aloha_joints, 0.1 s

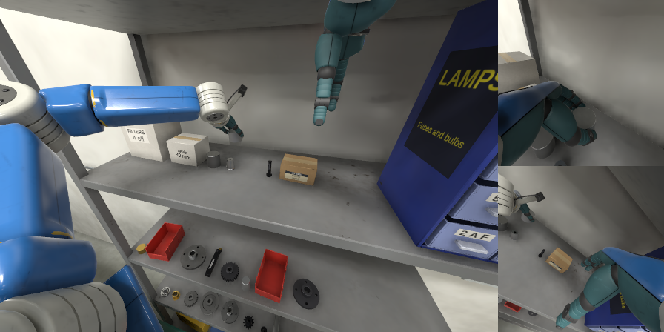R joints 137 45 -74 91 104 -97 77, 441 56 1693, 0 0 -100, 100 0 0, 96, tips 15 -12 123, 21 106 124, 4 106 125. L joints 118 89 -104 110 63 -68 134, 650 347 1549, 65 -26 -72, -37 -93 0, 43, tips 15 -17 124, 21 -73 126, 4 -76 126. Torso joints 932. Base. Head 26 30. Camera 137 43 1747, 78 38 -50, 44 -90 0
[2.056, 1.553, -1.812, 1.919, 1.100, -1.189, 2.345, 0.45, 0.015, -0.017, 0.124, 0.021, -0.073, 0.126, 0.004, -0.076, 0.126, 2.388, 0.780, -1.294, 1.580, 1.814, -1.694, 1.352, 1.00, 0.015, -0.012, 0.123, 0.021, 0.106, 0.124, 0.004, 0.106, 0.125, 0.932, 0.000, 0.000, 0.000, 0.451, 0.518]

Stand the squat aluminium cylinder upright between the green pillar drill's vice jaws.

[2.058, 1.555, -1.811, 1.921, 1.101, -1.191, 2.344, 0.30, 0.017, -0.033, 0.121, 0.021, -0.064, 0.124, 0.004, -0.070, 0.124, 2.389, 0.781, -1.294, 1.581, 1.815, -1.694, 1.353, 1.00, 0.015, -0.012, 0.123, 0.021, 0.106, 0.124, 0.004, 0.106, 0.125, 0.932, 0.000, 0.000, 0.000, 0.451, 0.518]
